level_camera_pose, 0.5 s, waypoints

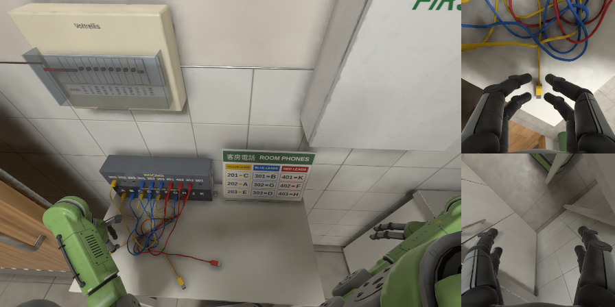R 535 671 191, 0 100 0, -72 0 69, 126, tips 18 -74 147, 18 74 147, -18 74 147, -18 -74 147. L -435 758 233, 1 100 0, 52 0 -85, 21, tips 18 19 147, 18 -18 146, -18 -19 147, -18 18 147. Base. Camera 1651, 0 75 66, 100 0 0
R634668298500600500428500569126t500500500i500500500m500500500r500500500 L391689308501600500552500415021t500500500i500500500m500500500r500500500 B500500500

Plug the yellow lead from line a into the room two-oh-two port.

L391698307500600500553500415021m500499500
